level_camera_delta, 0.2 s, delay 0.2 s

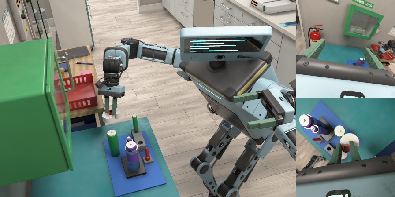R -224 820 1108, -12 92 -37, -95 0 31, 23. L 243 556 714, -99 7 -11, -11 -4 99, 110. Base. Camera 1039, -4 57 82, 100 7 0

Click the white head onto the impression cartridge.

R520479467500465500492 L500500500 B500500500
